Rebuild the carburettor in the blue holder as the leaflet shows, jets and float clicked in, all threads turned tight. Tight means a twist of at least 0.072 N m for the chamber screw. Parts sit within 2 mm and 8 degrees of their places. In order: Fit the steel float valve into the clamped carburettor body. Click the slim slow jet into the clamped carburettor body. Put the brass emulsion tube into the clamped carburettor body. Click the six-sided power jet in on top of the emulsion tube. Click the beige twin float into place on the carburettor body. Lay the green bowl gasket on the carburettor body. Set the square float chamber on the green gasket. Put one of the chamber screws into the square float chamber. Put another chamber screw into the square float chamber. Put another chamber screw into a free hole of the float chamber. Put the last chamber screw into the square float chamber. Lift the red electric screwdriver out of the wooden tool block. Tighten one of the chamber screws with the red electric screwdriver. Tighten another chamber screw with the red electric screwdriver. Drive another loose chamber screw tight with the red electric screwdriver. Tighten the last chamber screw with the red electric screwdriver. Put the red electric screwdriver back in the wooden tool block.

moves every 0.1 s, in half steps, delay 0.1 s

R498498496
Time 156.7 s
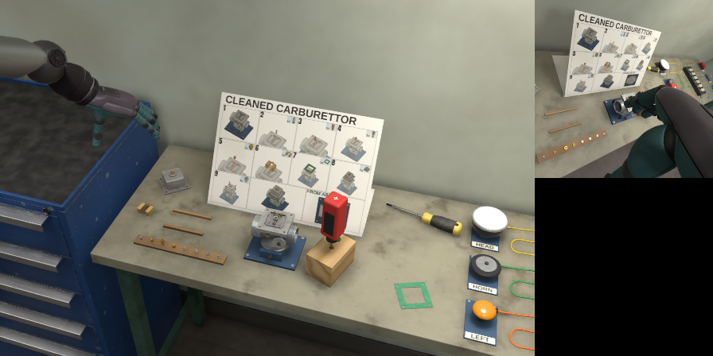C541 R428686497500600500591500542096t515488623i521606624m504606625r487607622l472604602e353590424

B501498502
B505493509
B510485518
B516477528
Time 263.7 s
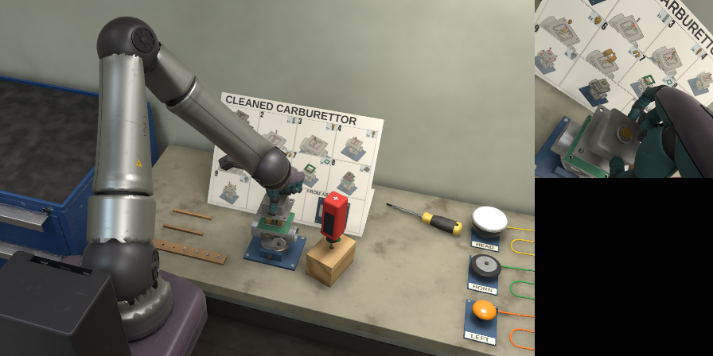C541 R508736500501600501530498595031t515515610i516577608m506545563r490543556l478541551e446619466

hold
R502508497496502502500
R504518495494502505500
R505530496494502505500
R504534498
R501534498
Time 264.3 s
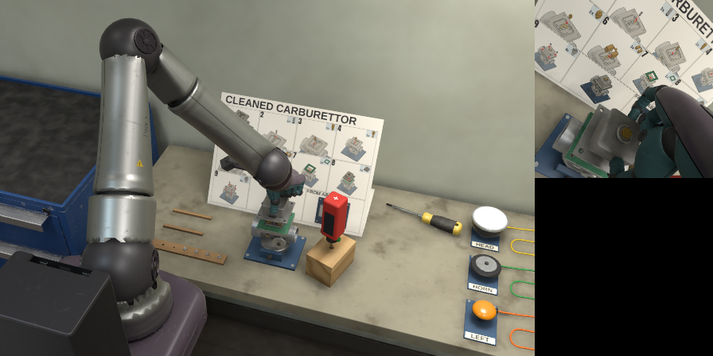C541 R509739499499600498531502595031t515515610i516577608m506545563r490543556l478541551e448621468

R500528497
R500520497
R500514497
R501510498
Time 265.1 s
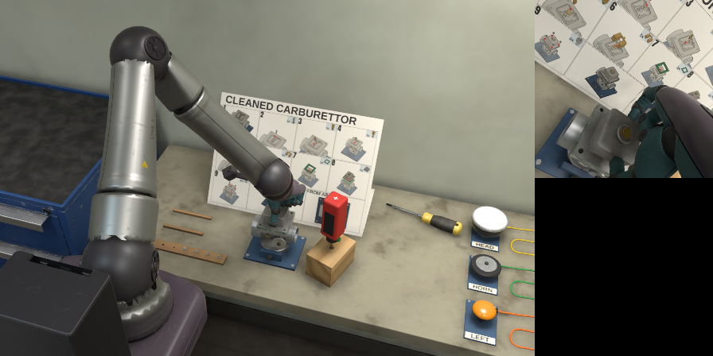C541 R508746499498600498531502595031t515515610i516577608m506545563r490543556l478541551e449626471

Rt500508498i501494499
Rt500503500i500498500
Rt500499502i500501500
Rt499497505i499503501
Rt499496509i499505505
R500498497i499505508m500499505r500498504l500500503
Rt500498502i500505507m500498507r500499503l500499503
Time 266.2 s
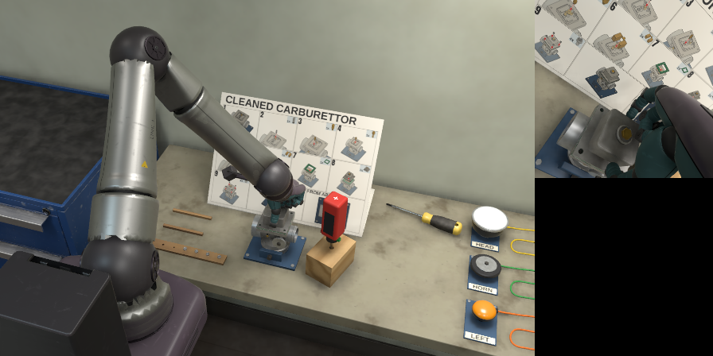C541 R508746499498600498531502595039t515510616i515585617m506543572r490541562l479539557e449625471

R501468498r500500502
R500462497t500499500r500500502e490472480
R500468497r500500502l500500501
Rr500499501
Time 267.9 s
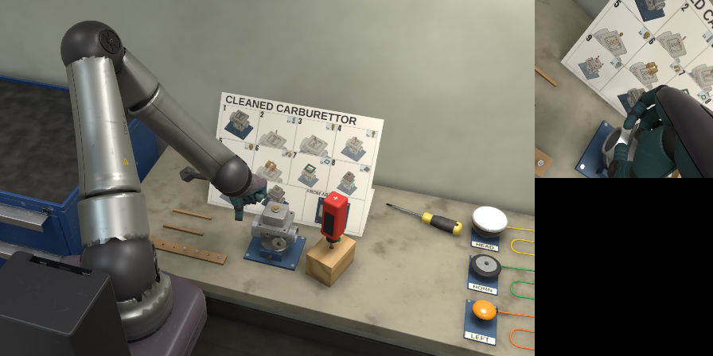C541 R483745499506600498519500598008t518530606i518563608m506543574r490540566l478539560e427622466

R383570492503484490500t500501500i500499500m500501500r500500501l501500500
R387576492503484490500m500500501r500500501
R391582493503484490500t500502500i500499500m500500501r500500501e377594492
R408584495503486490500t500501500i500501500m500500501e389600489
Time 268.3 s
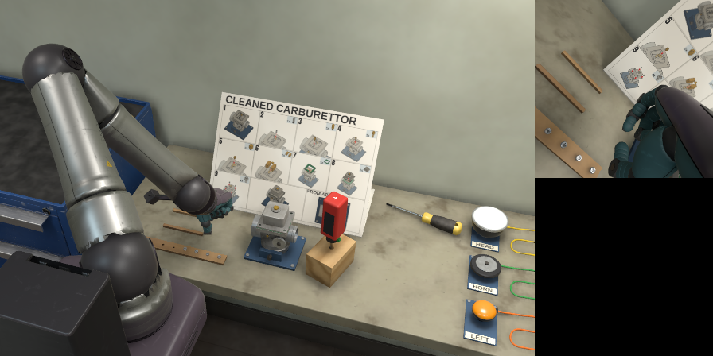C541 R465757498512599500511499599006t518531606i518560607m506543574r490540566l479539559e408635466

R427582494501488491500e407602489
R454566496502490494500i499502501
R476542495
hold
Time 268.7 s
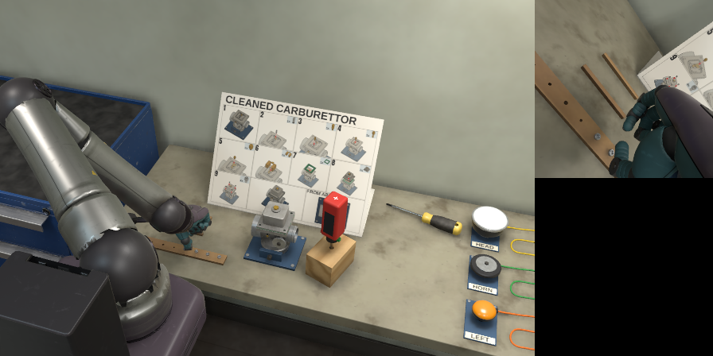C541 R455768498516599502505498600006t518532606i518562608m506544575r490540566l479539559e395649465

hold
hold
hold
R493512500
R486526499
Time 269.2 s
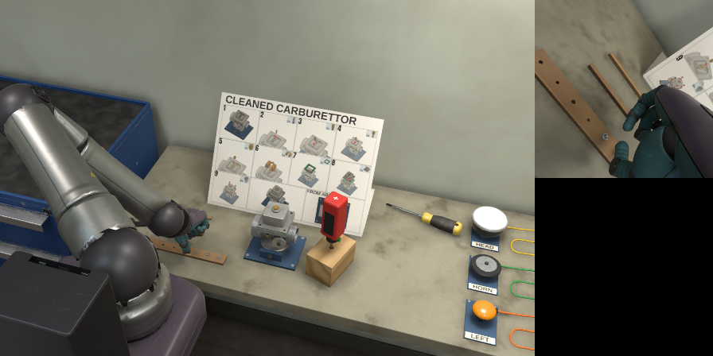C541 R455769498516599502504497600006t518532606i518562608m506544575r490540566l479539559e395650465

R483532500
R488528499
R494518498
hold
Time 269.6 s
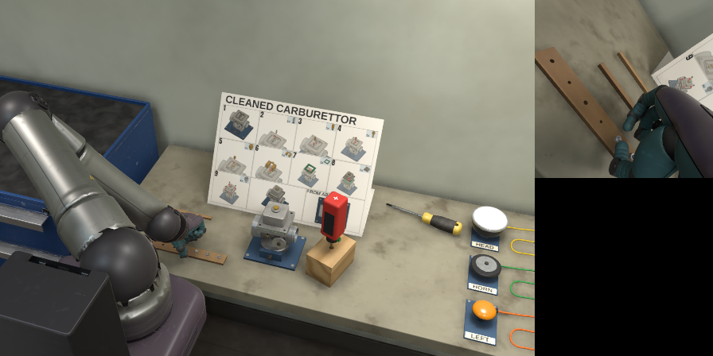C541 R452774498516599502504498600006t518532606i518562608m506544575r490540566l479539559e393654465

hold
hold
hold
Rt500505500i501495500
hold
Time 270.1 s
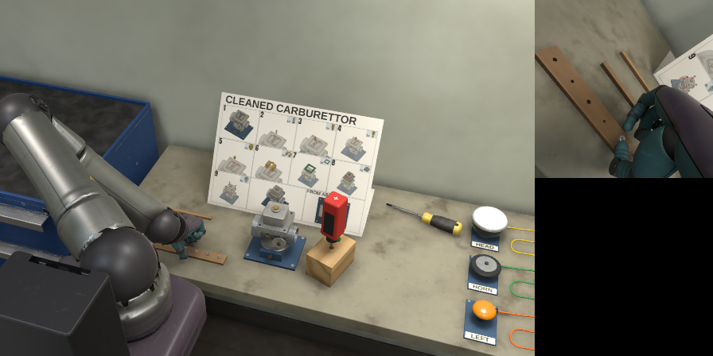C541 R452775498516599502504498600004t518533606i518561608m506544575r490540566l479539559e393655465

Ri501495500
Rt500497500i500495500
Ri500495500
Rt500499499i500499499
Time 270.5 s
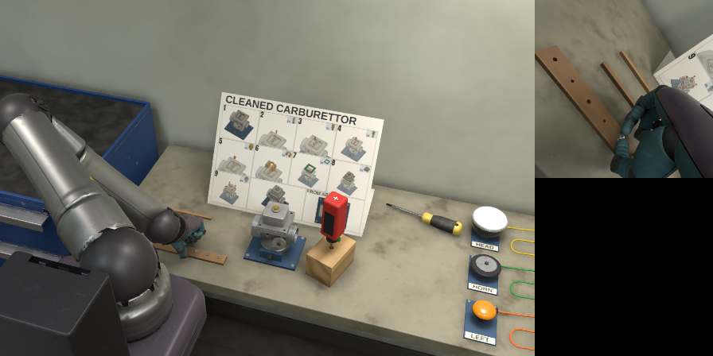C541 R452774498516599502504497600001t517533606i519554608m506544574r490540566l479539559e393655465

Rt500503499i500499498m500500498r500500498l500500499
Rt500504499i500498498m500500497r500500497l500500497
R502488497t501504499m500500497r500500497
R506472499501498498500i501497499m500500497r500500497l500500497
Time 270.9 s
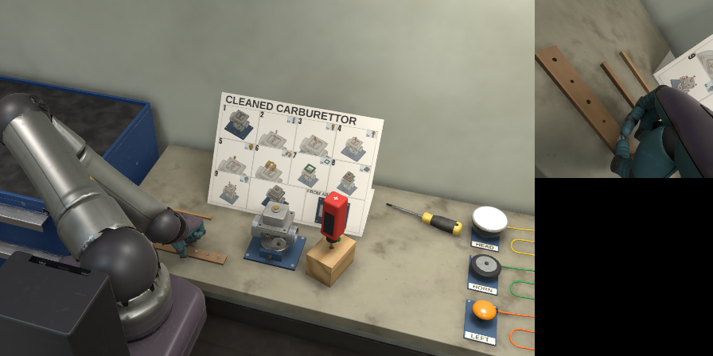C541 R452774498516599502504497600000t517535606i519554607m507544572r490540564l479539557e393655465

R524452500501494498500m500500497r500500497
R549432504503486500500t500502499m500500497r500500497l500501498e548446515
R577420506502480501500i500498499m500500497r500501498e578440529
R599414510500474500500e596438535
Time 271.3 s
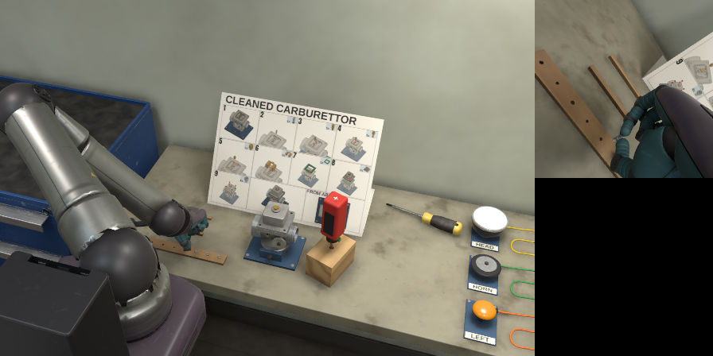C541 R458765499516599504498497600000t518535606i519554607m507544568r491540560l479540554e399647467

R611412511499472502500e609438534
R616412510500472500500m500500501r499501500e612442529
R619414510500472500500e611450524
R620416508500470500500e609458520
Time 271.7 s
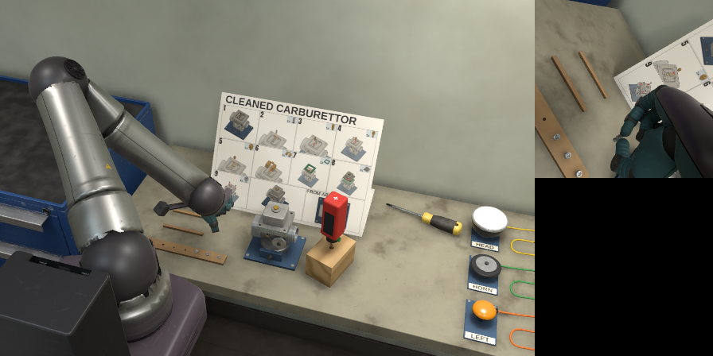C541 R476752501515599506483497598000t518535606i519554607m507544568r490541560l478540554e416637472

R622420509500470500500e606470517
R625424509500470500500e607480516
R629430509500472500500e607490516
R632438509499472502500e611502517
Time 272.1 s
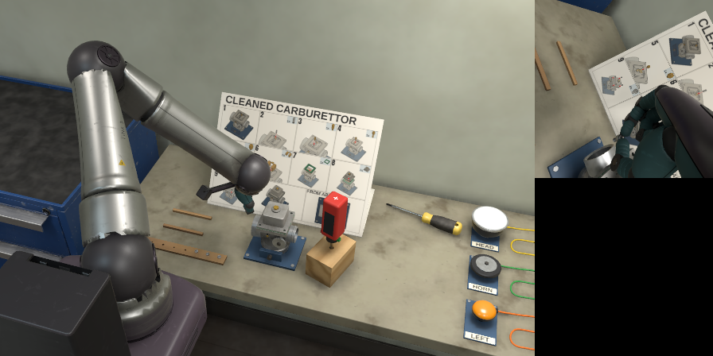C541 R492741503515599508469497595000t518535606i519554607m507544568r490541560l478540554e428634474

R629464509499472502500e615522522
R619502510500472500500e617548526
R592542505500476500500
R556566504500484500500
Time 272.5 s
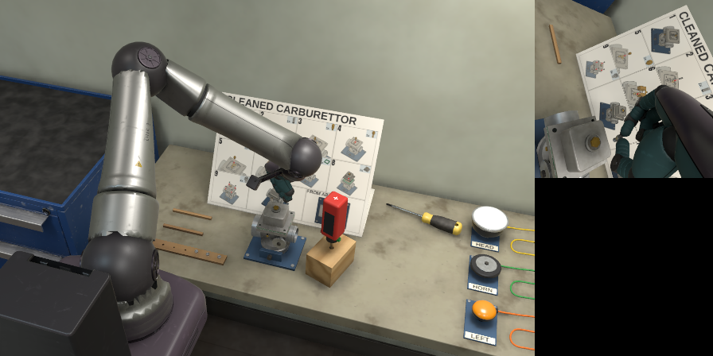C541 R514737505513599510453497588000t518535606i519554607m507544568r490541560l478540554e451639478

R524564500500490500500t500503499i500497499m500500499
R506542499i500498499
Rt500502499
Rm500500501
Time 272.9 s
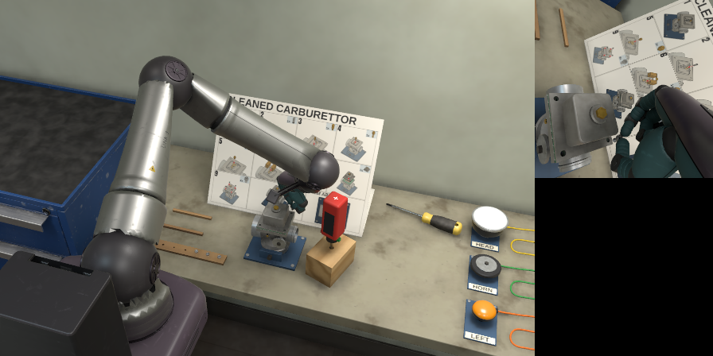C541 R517745506512599510449497586000t518535606i519554608m507544567r490541560l478540554e456645480

Rr500500501
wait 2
R501502498500500503500
R500506500500500510500
R502510501501500513500
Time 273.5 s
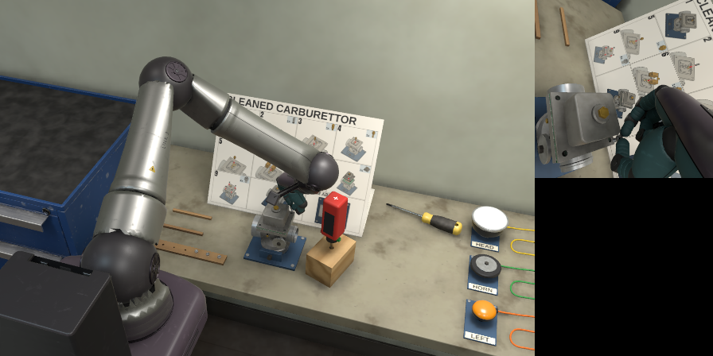C541 R517746506512599510449497586000t518535606i519554608m507544568r490541561l478540554e457645480

R500508500501500513500
R500506500
R500504497
R500504497500500500500
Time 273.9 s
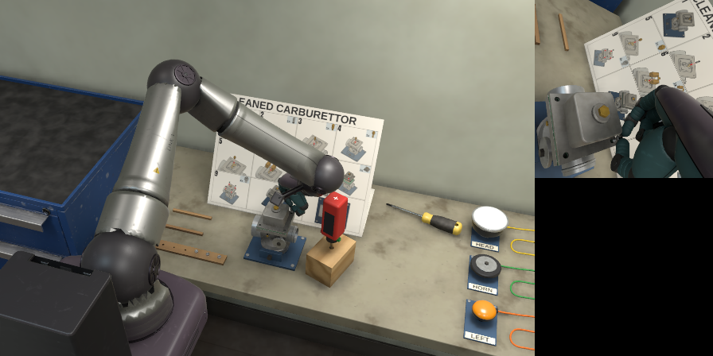C541 R517747506506599511450494586000t518535606i519554608m507544568r490541561l478540554e460647480

hold
R500504497
hold
R501504498
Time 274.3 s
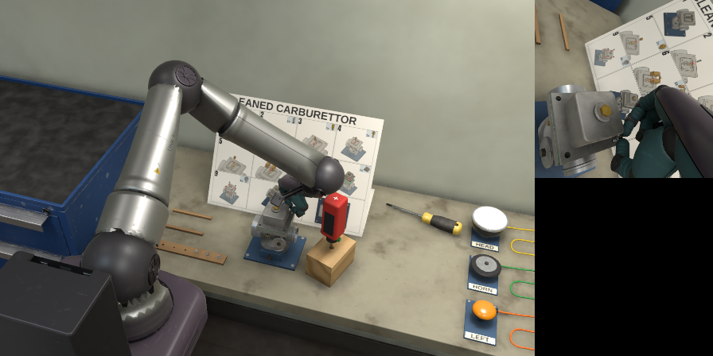C541 R517748506506599510450494586000t518535606i519554608m507544568r490541561l478540554e460647480

hold
R501502498
R500502497
R500502497
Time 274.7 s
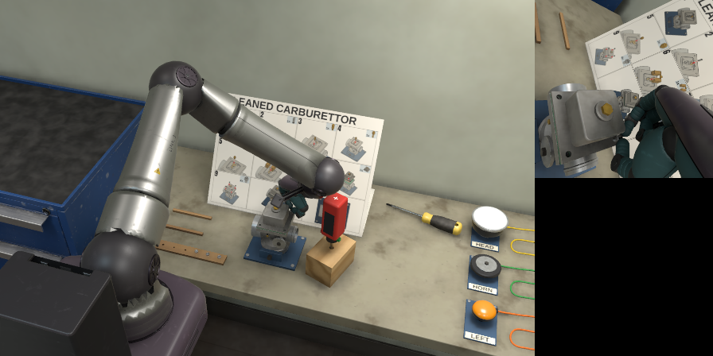C541 R517748506506599510450494586000t518535606i519554608m507544568r490541561l478540554e461647480

hold
hold
hold
Ri500499500
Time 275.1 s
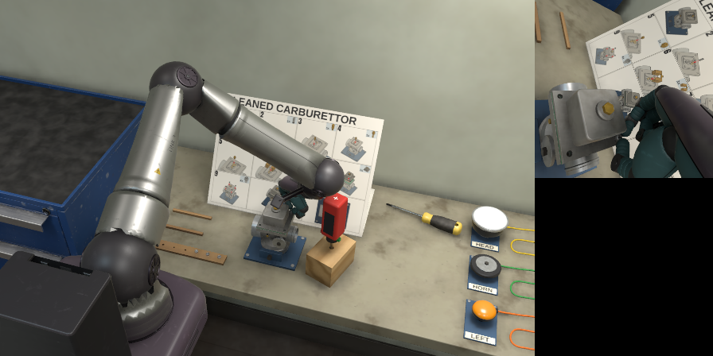C541 R517749506506599510450494586000t518535606i519554607m507544568r490541561l478540554e461648480

Rt500501500
Rt500498500i500502500
Rt500496501i500504500
Rt500495501i499508500l500500501
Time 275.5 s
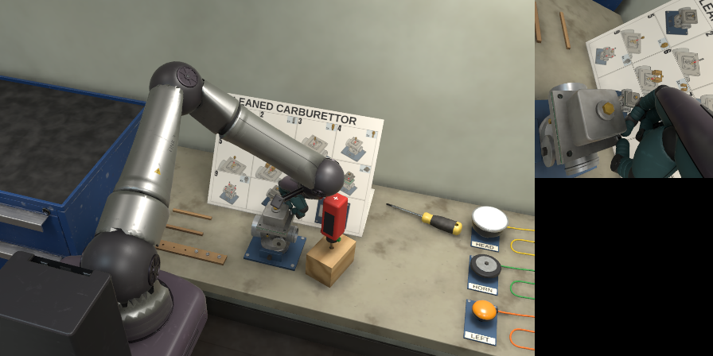C541 R517749506506599510450494586000t518534606i519555608m507544568r490541561l478540554e461648480

Rt500498500m500500502r500500502l500499502
Rm500500504l501498503
Rt500501500m500500505r500500502l501499503
Rr500500502
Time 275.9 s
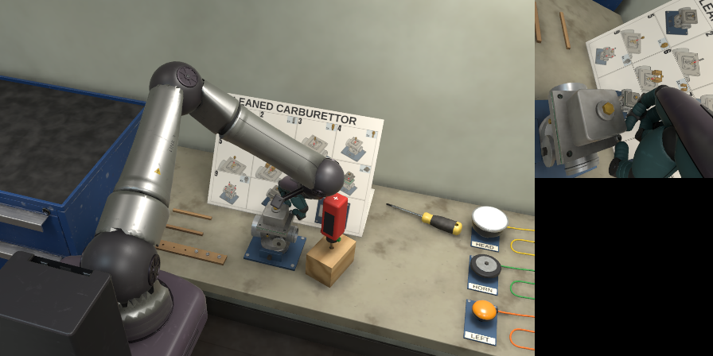C541 R517749506506599510450494586006t518532606i518562608m507544572r490541563l479539557e461648480

Rr500500502l500500502
R501492498r500500502
R501472498
R497448498500504500500r500499501
R482424494500518500500r500499501e452444485
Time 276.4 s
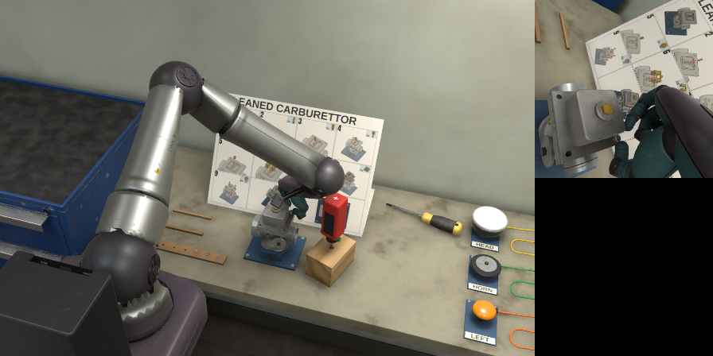C541 R517747506506599510450494586006t518532606i518562608m507544574r490541565l478539559e460645480

R460418491501532498500e422428478
R430440484500542497500e392430476
R405474481500548497500
R392508476500550497500
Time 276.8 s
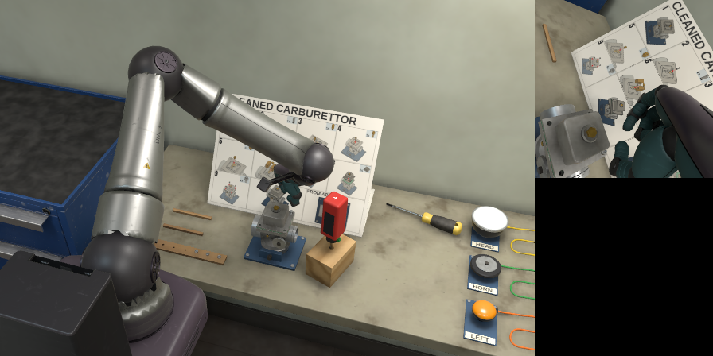C541 R511736505508599510464494593006t518532607i518562608m507544574r490540566l478539559e445635476

R389532476500552497500
R390546475500552497500e376492474
R393556474497552498500e374508473
R397562475497550498500e374522473
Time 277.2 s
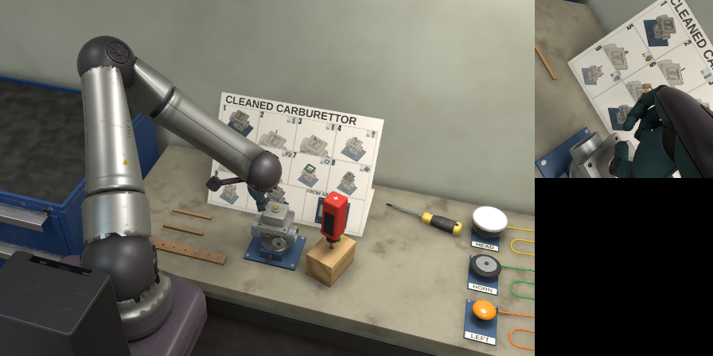C541 R493740502512599507492494600006t518532607i518562608m507544574r490540566l478539559e426632472

R400566474497550498500e373532467
R404568475498552496500e372542462
R406572476500552497500e368552457
R409576479500552497500e370562451
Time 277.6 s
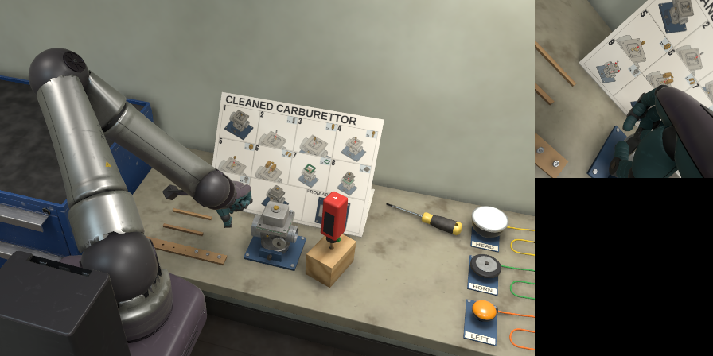C541 R477751498514599501520496598006t518532607i518562608m507544574r490540566l478539559e406637467

R416580479498550499500e383570450
R430584484498548499500
R448578487498542499500
R470554490498528499500
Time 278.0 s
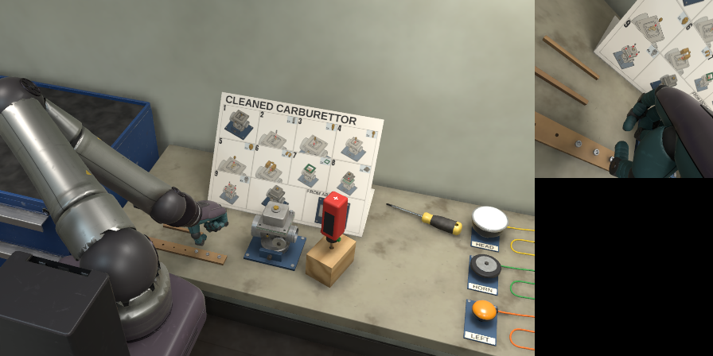C541 R464764495515599496546496589006t518532607i518562608m507544574r490540566l478539559e389649460

R486528495
R497508498
hold
hold
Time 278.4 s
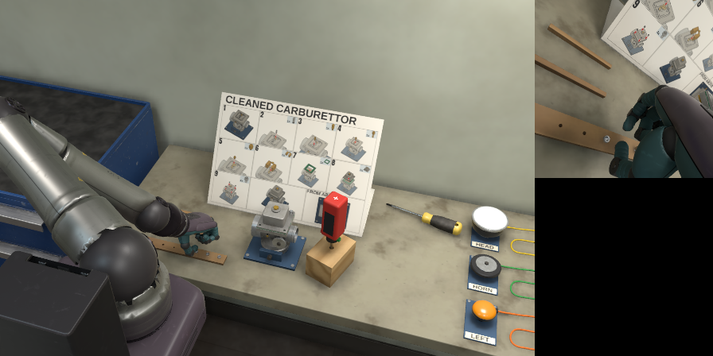C541 R461769494515599494554497584006t518532607i518562608m507544574r490540566l478539559e386652458

R496512502
R490524503
R490530503
R493526503
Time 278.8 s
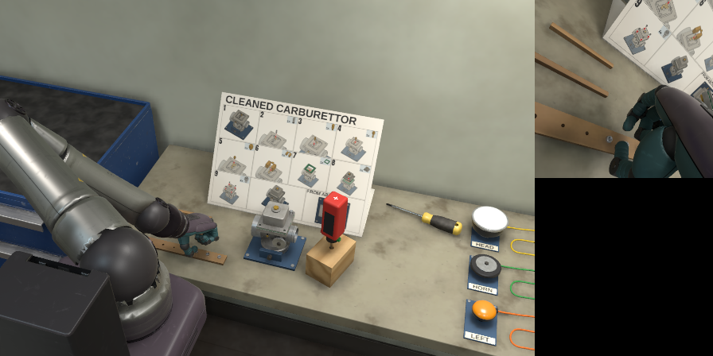C541 R461771495515599494554497584006t518532607i518562608m507544574r490540566l478539559e386654458

hold
R500506500500500500500
hold
hold
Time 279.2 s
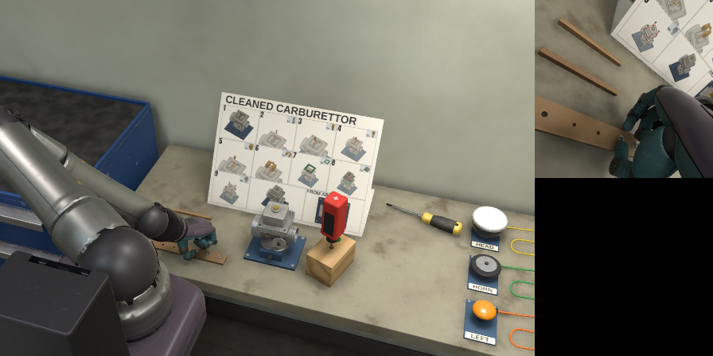C541 R460774495515599494554497584006t518532607i518562608m507544574r490540566l478539559e385657459

hold
Rt500505500i501495500
hold
Ri500495500
Rt500497500i500495500
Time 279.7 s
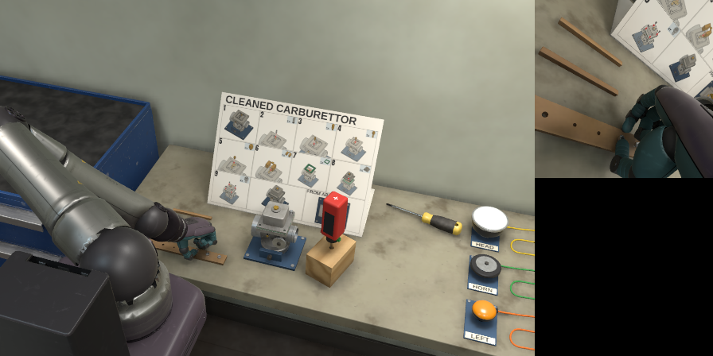C541 R460774495515599494554497584000t517535607i519558608m507544574r490540566l478539559e385657459

Ri500495500
R501500498t500498500i500497500
Rt500503498i500499498r500500499
Rt501505498i501498498m500500497r500500497l501500497
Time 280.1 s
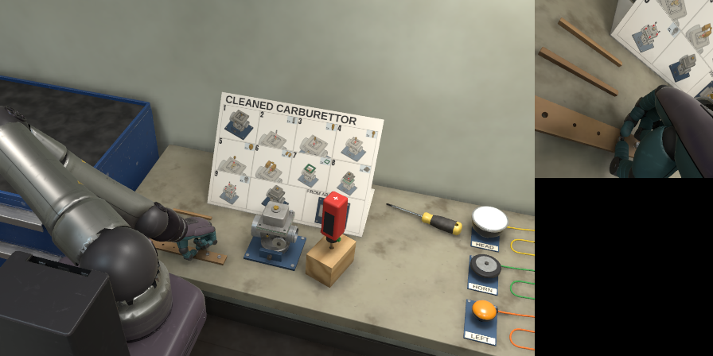C541 R460774495515599494554497584001t517533607i519553608m507544574r490540566l478539559e385657459

R502490497
R505474494i500497499m500500497r500500497
R519454484500504500500t500503499i500496499m500500497r500500497l501500497
R542436466500510500500t500504499m500500497
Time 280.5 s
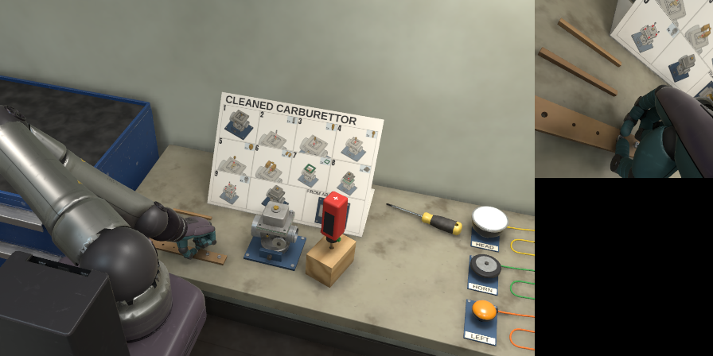C541 R460772495515599494554497584000t518535606i519553607m507544570r490540562l479539556e385654458

R568426450500516500500i501496498m500500497r500500497
R589420446500520500500m500500497l500501498
R601418450500522500500t500503498i501497498r500501498l500501499e574420521
R609416458500522500500t500503499r500502500l500501500e588418522
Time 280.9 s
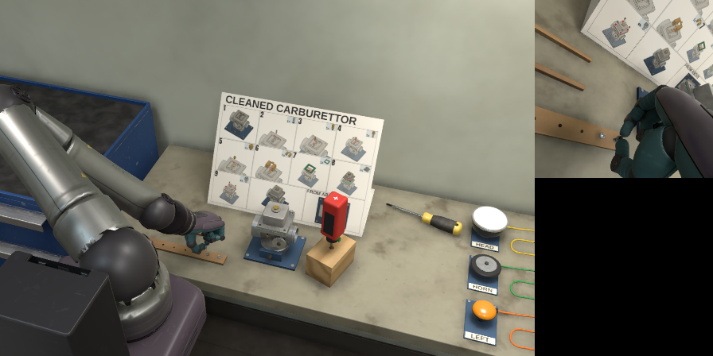C541 R470761488515599493561497579000t518535607i519553608m507544566r490540559l479540553e394641461

R615418467500522500500m500500501
R620420478500522500500l500500501
R622424492500522500500m500500502
R624428506500522500500
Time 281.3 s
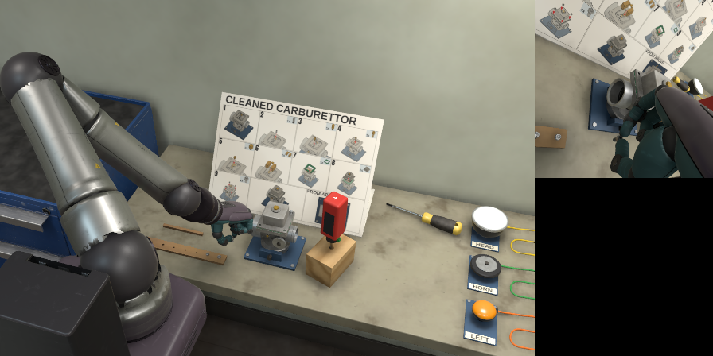C541 R488748484513599491570497571000t518535607i520553608m507544567r490541560l479540554e411628464

R624440520500520500500
R623460535501520498500
R602492537501518498500
R566530528
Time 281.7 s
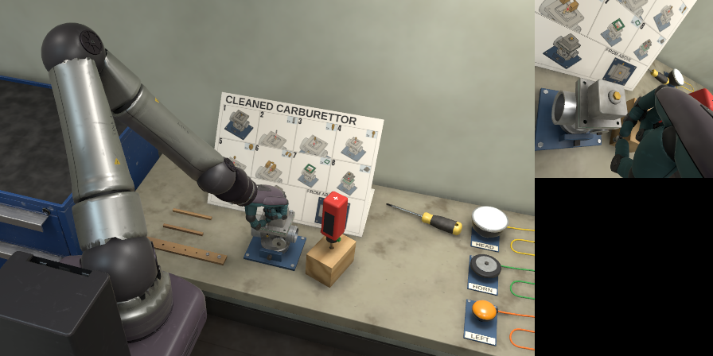C541 R507739487512599490578497563000t518535607i520553608m507544568r490542560l479540554e430619464

R532544513
R510536503
R501518498500502500500
hold
